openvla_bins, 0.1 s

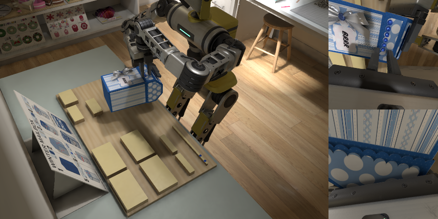R -47 -105 1366, 39 64 -66, -37 77 52, 105. L -76 -152 1280, -1 72 69, 92 -27 29, 19. Base. Camera 1018, 2 -72 -70

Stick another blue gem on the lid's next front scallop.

128 128 128 128 128 128 162 130 128 130 128 128 128 44 128 128 128
